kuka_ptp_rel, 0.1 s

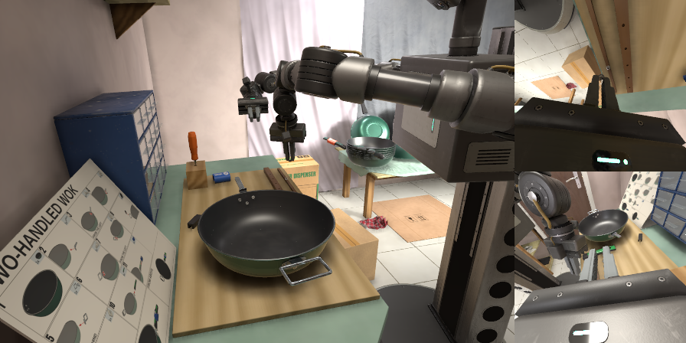R joints 96 52 -102 80 -22 65 -114, 587 -236 247, -9 96 -28, 100 9 0, 12. L joints 102 -15 -98 72 -66 20 74, 469 -174 122, -9 -27 -96, 95 -31 0, 7. Torso joints 600. Base. Camera 535 857 475, 4 -93 -36, -100 -3 -5

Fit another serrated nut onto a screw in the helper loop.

R: PTP_REL {A1 0.01, A2 0.03, A3 0.01, A4 0.05, A5 0.00, A6 -0.02, A7 0.00}
L: PTP_REL {A1 0.05, A2 0.01, A3 0.03, A4 -0.01, A5 -0.03, A6 0.04, A7 -0.01}
L: GRIP(0.4)
